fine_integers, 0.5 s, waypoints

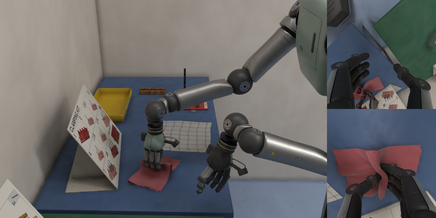R 634 -31 879, 1 2 -100, 31 95 2, 1, tips 0 -8 142, 23 6 145, 0 11 146, -23 6 145. L 447 185 948, 35 8 -94, 61 74 29, 55, tips 0 37 145, 23 -36 146, 0 -36 146, -23 -36 147. Base. Camera 518 1167 1699, 6 -90 -43, -100 -6 -2
63360,-3106,87936,4880,31009,352,79,0,-770,14216,2303,593,14450,0,1079,14614,-2303,623,14452,44705,18532,94752,9930,26455,2867,5506,0,3725,14485,2303,-3594,14638,0,-3551,14640,-2303,-3593,14694,0,0,0

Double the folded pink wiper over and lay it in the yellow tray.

63366,-3079,88986,4884,31024,339,0,0,-118,13926,2303,397,14443,0,374,14411,-2303,302,14366,44729,18578,94632,11325,25588,3210,5539,0,3737,14478,2303,-3645,14610,0,-3638,14590,-2303,-3629,14698,8,1,0
